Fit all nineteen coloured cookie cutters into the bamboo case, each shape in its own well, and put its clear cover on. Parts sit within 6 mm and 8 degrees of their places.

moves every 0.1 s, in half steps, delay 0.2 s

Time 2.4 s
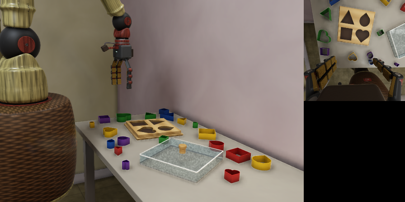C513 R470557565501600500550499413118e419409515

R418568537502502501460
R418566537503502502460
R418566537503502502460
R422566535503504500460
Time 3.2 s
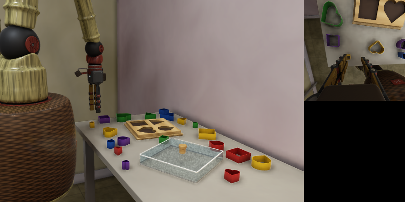C513 R437587582501600500547499412045e417422540

R486512505
R494504501
hold
hold
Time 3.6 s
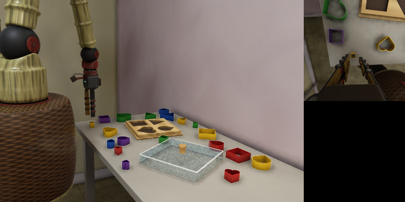C513 R432592585500600500546500411032e415426547

hold
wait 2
R499494494
hold
hold
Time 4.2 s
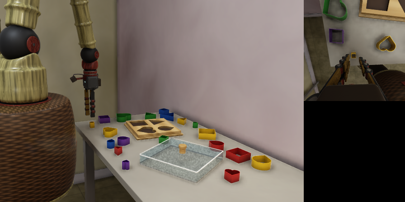C513 R432592585500600501546501411032e416427547

R500496497
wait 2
R500500503
R500502507
R501506506
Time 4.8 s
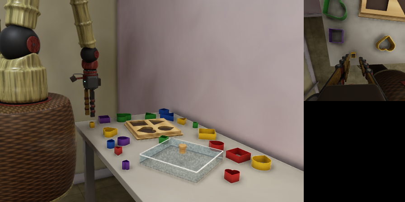C513 R432592585500600501546501411032e415426546

R500510500
R500522497
R500530497
R500534497
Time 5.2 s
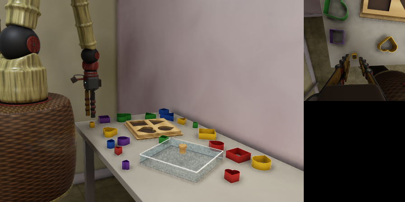C513 R432594586500600500546500411032e416428548

R500530497501500498500
R498522496
R497514498
hold
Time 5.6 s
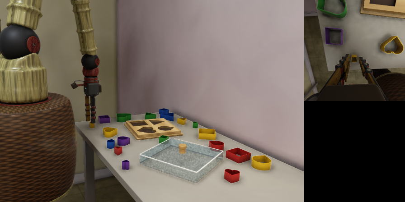C513 R432601586500600500546500411032e418433553

R501498498
hold
R500496497500500500486
hold
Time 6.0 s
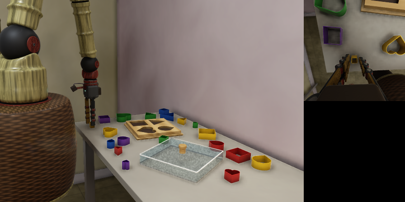C513 R432604586501600501546500411032e418435555

hold
hold
hold
hold
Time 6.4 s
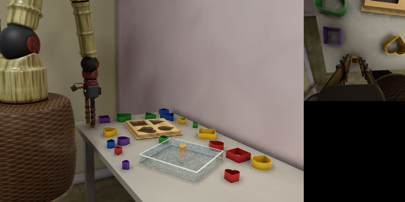C513 R432603586500600500546500411026e418435555

hold
R500498497500500500497
R500492497
R500482497
R501470498
R502456497
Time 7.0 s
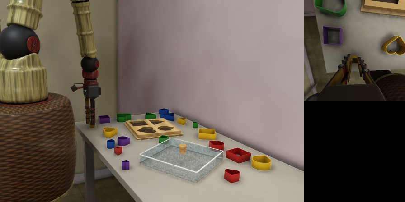C513 R432603586500600500546500411020e418435554

R514450498500502500500
R534446498500504500500
R562454501500504500500
R586464504500506500500
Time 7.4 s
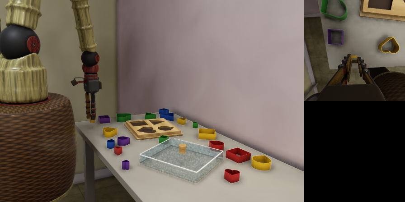C513 R433595586501600501546500411020e417429549

R604478504500508500500
R609490504500508500500
R610498502498508499500
R610502502500508497500
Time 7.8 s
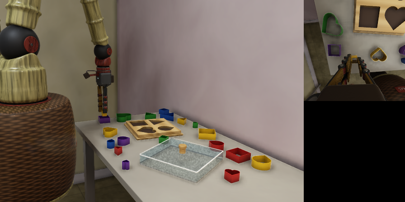C513 R450588587500600501542501409020e424426544

R608506502500508497500
R600510502501506498500
R586510501501506498500
R564508500
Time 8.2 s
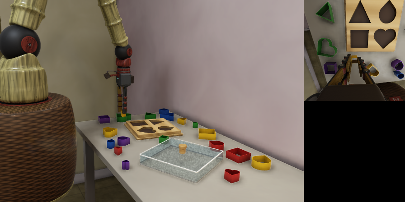C513 R473589588500600501536501407020e437431543

R542504501500502497500
R520500500500502497500
R507496498
hold
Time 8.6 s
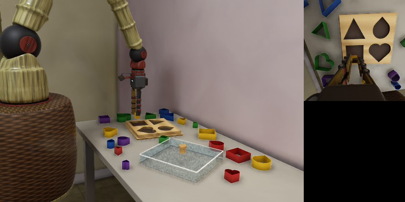C513 R488591588500600501534501406020e445436544

hold
R500498497
hold
hold
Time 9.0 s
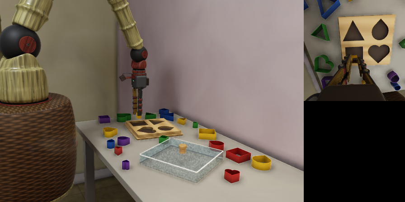C513 R489591588500600501533500406020e445436544

hold
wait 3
R500504500
R500512500
R498522499
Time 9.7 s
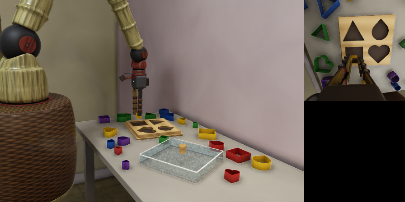C513 R489591588501600501533500406020e445436544

R500526497
R498526496
R498522496
R498516496
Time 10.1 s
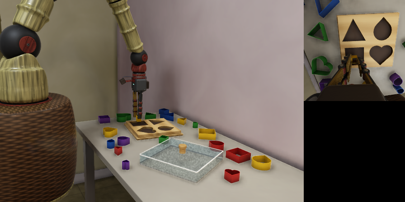C513 R489596589500600500533500406020e447439546

R500510497498500499509
hold
hold
hold
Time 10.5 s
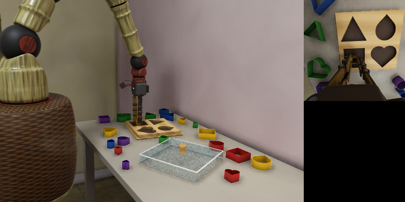C513 R489600588501600500533500406020e449442548

hold
hold
hold
R500490497
R500482497502500501514
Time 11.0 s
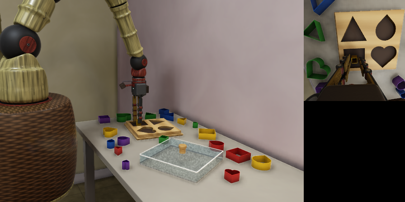C513 R489600589501600500533499406029e448442548

R502474494
R506470485500496500500
R516468465500486500500
R529472444500478500500
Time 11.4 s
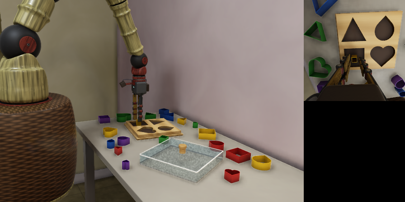C513 R490598588501600500533500406029e448441546

R541482424500470500500
R547492413500466500500
R551496408500464500500
R551496408500462500500
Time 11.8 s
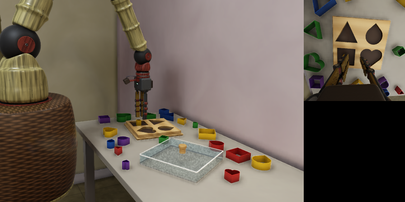C513 R495593578501600500547500412044e450436539

R551498408500462500500
R551498408498462499500
R549502410498464499500
R546508414498466499500
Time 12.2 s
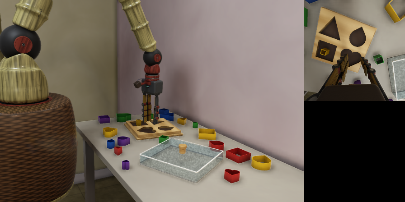C513 R506593559500600502569501427043e456435528

R537514430498472499500
R529514447498478499500
R518510469498486499500
R508506486
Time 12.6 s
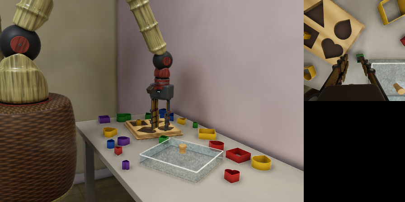C513 R516595541500600501584501446043e462437519

R499504494
hold
R498498499
hold
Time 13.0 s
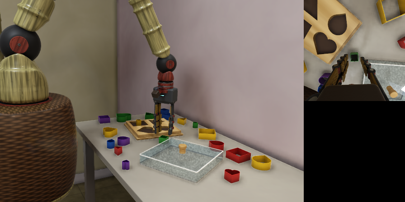C513 R519597537500600501587500452043e465439517

hold
hold
hold
R497496500
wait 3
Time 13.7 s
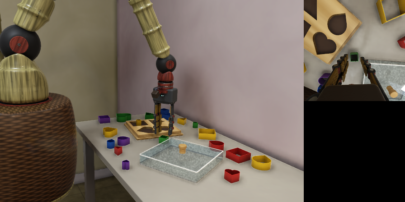C513 R519597537500600501587500451043e465439517

R497506500
R499514502
R499522502500498500500
R500524500
R498520499500500500500
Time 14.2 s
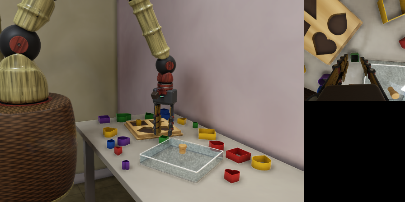C513 R518599537500600500587500451043e466440517

R497514498
hold
hold
hold
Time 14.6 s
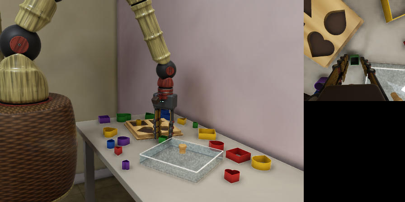C513 R519604537500600500588500452043e468444518

R498498499500500500486
hold
hold
hold
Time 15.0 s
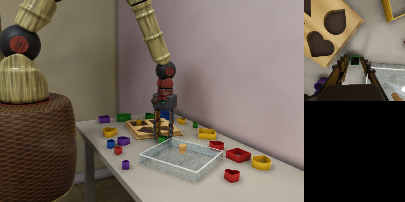C513 R518604537500600500588500452043e468444518

hold
R498496499
hold
hold
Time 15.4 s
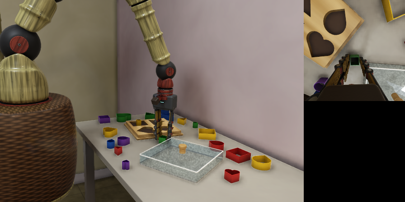C513 R518604537500600500588500452031e468444518

R498494499500500500497
R498488499
R498476499
R497462500
R495452504500502500500
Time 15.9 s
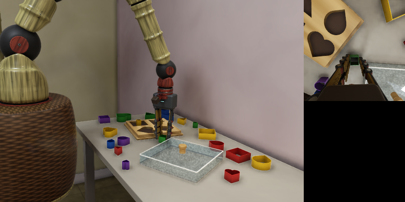C513 R518603537500600500588500452031e468443518

R486448519500510500500
R476450539500518500500
R461460566500526500500
R451472583500534500500
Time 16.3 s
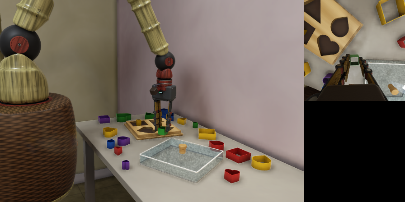C513 R517593540500600501585500448031e463437518

R445484594500538500500
R443492594502538501500
R443496594502540501500
R444498593502540501500
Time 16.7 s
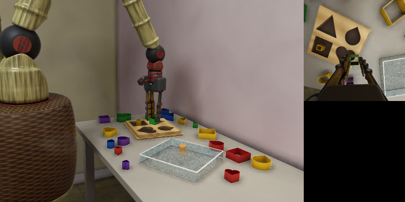C513 R507588558501600500570499428031e455433526

R443502590502538501500
R448506584502536501500
R459508569502530501500
R469510552502522501500
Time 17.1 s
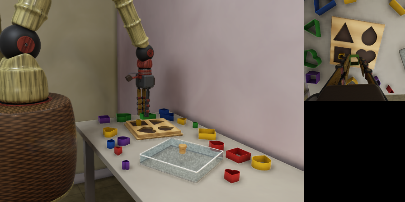C513 R495589578501600500547499412031e448434537

R481508529502514501500
R490506510
R496502502
R498500499503500500500
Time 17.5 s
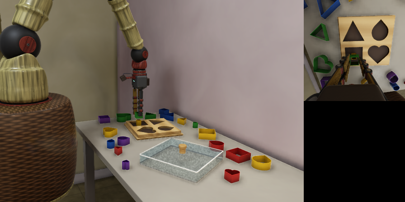C513 R490591589500600500533499406031e445437544

hold
hold
hold
hold
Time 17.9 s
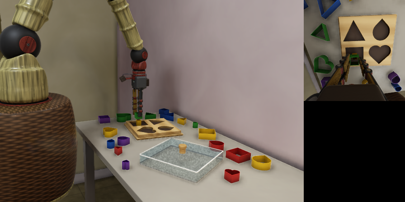C513 R489592589500600501533501406031e445437544

hold
R501496496
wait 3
R498504496
R498512496
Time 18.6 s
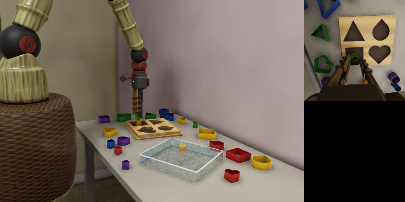C513 R490592589500600501533501406031e446437544

R500520497
R501524498
R500526497
R500522497
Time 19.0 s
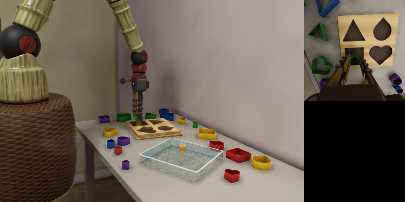C513 R489595589500600501533500406031e447439545

R500516497
R498510496500500500509
hold
hold
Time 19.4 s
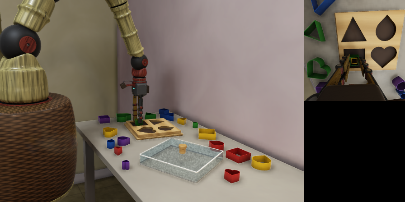C513 R490600589500600501533500406031e449443547

hold
hold
hold
R500496497
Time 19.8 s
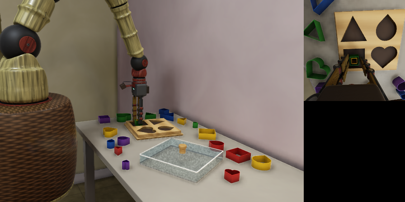C513 R489601588500600500533500406040e449443547

R500490497
R500482497502500501515
R502472501
R507466510500498500500
R518466533500494500500
R530470557500490500500
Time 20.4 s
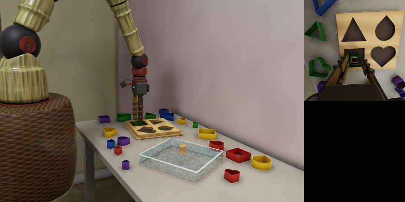C513 R490598589500600501533501406041e448441546

R540480577500486500500
R547488592500484500500
R550494597500482500500
R550496597501482498500
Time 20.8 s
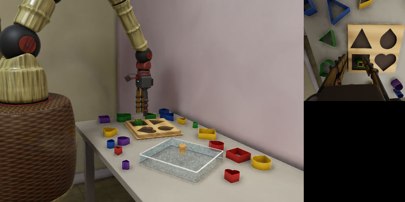C513 R496592600500600501540501408055e449443550

R550496597501482498500
R549496596501482498500
R550496597503482500500
R550498597503484500500
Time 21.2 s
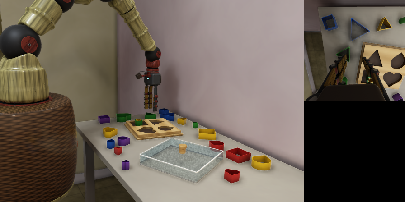C513 R507592621499600500551500414055e453455560

R549504591503484500500
R544510585502484497500
R535512571502486497500
R527512555503490500500
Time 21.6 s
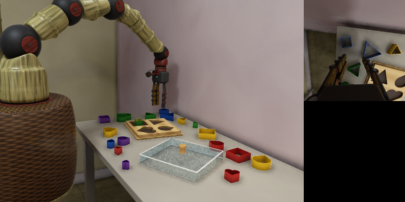C513 R518593642499600500562500421055e458473570

R517510530503494500500
R509506512
R502500501
R498498499
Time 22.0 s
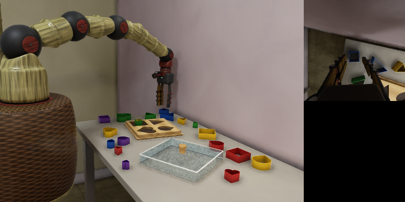C513 R524596654499600500568500427055e461493576

hold
hold
hold
hold
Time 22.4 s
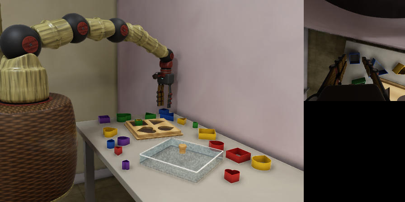C513 R524597655500600500568501427055e461495576

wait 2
R496494492
hold
R496494492
hold
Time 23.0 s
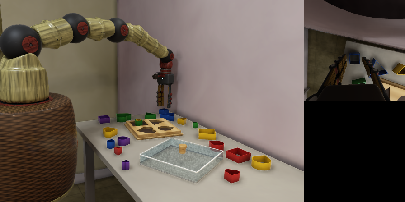C513 R524597655500600500568501427055e461494576

hold
hold
R496496495
R493498492
R494504491
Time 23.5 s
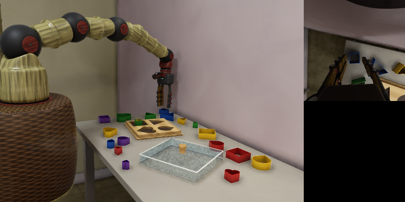C513 R524597655500600500568501427055e461493576

R498510493
R498518493
R498522496
R498518496
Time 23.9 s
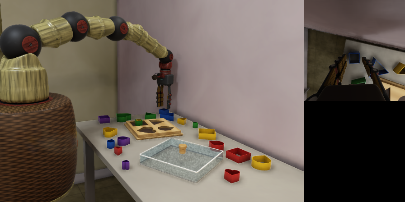C513 R524598654500600501568501427055e461493576

R496512495
hold
hold
hold
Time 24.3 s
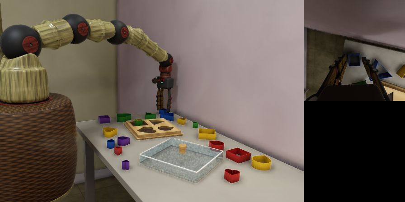C513 R524603655500600500568501427055e461497576

R498496496500498500485
hold
hold
hold
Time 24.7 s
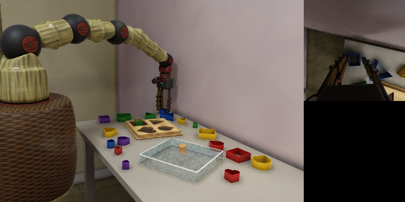C513 R524603654500600500568500427055e461497576

hold
hold
hold
hold
